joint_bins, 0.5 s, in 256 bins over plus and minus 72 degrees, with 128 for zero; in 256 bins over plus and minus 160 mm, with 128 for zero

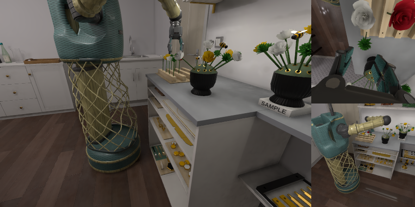R joints 102 33 74 118 86 99 -21, 631 -105 1097, 9 -39 -92, 97 24 -1, 62. Torso joints 786. Base. Camera 734 -1090 1146, -22 89 -40, 97 23 -1

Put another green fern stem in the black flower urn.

129 126 126 129 128 128 130 141 128 128 128 128
